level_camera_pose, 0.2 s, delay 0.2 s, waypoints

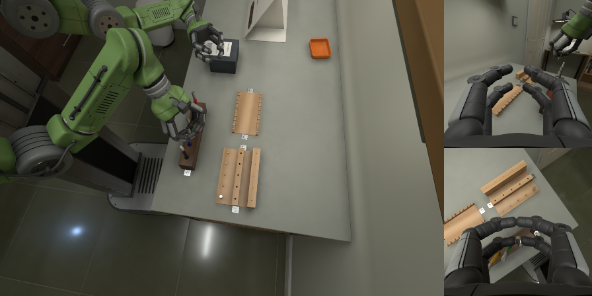R -107 527 255, 37 87 -32, -66 0 -75, 0, tips 18 -8 130, 18 5 130, -18 12 130, -18 -12 130. L -52 527 551, 44 0 -90, -90 0 -44, 18, tips 18 17 147, 18 -17 147, -18 -17 147, -18 17 146. Base. Camera 716, -4 93 37, 100 5 0
R473632314537587468434500425000t500500500i500500500m500500500r500500500 L487632388544500410410500456018t500500500i500500500m500500500r500500500 B500500500

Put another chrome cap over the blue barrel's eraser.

R467634317536588468434500425000t500502499i500498499m500497499r500503499 L487632388544500410410500456017r500501501 B500500501
